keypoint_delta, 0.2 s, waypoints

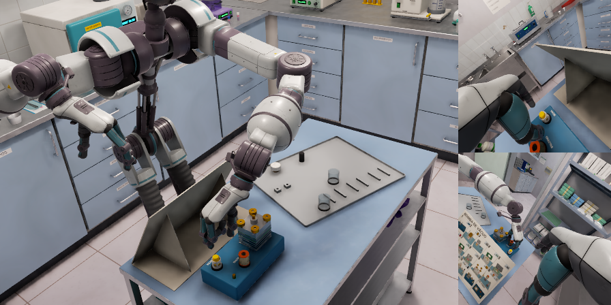R -364 611 1001, 0 100 1, 93 0 -37, 119, tips 21 -14 152, 30 130 154, 6 130 155. L -102 910 1007, -2 100 -1, 77 2 64, 31, tips 21 -23 153, 22 -93 155, 9 -56 89. Base. Camera 1075, -5 53 85, 100 8 0

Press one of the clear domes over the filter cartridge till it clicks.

R501500501500499500500500500t500500500i500500500m500500500 L535475530501500507500500494t500501500i500499500m500501504 B500500500
